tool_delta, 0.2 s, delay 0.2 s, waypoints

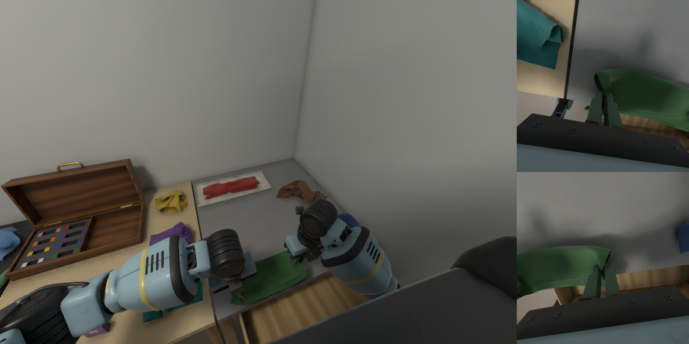R 122 575 311, -11 99 4, 92 9 38, 9. L -61 577 239, 3 99 11, 93 -7 37, 6. Base. Head -17 37. Camera 1458, 0 60 80, 100 0 0

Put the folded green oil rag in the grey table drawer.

R492505500500500500499 L493504500500499499499 B500500500
